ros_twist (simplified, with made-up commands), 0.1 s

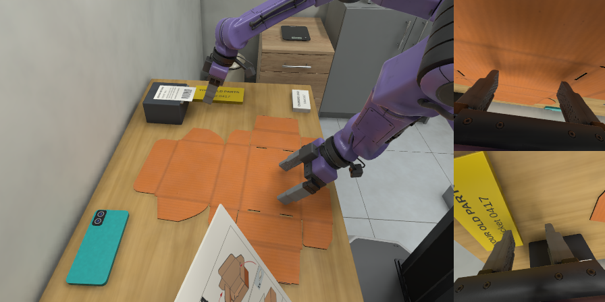R 697 -250 48, 33 1 -94, -4 100 0, 50. L 451 60 31, 64 0 -77, 0 100 0, 94. Base. Camera 514 539 566, 12 -72 -69, -99 -16 0

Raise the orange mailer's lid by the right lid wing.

right_twist: {linear: {x: -0.003, y: 0.209, z: -0.014}, angular: {x: 0.01, y: -0.34, z: -0.06}}
right_gripper: {position: 0.010}
left_twist: {linear: {x: -0.006, y: 0.001, z: -0.039}, angular: {x: 0.00, y: 0.00, z: 0.00}}
left_gripper: {position: 0.094}
cmd_vel: {linear: {x: 0.000, y: 0.000}, angular: {z: 0.00}}
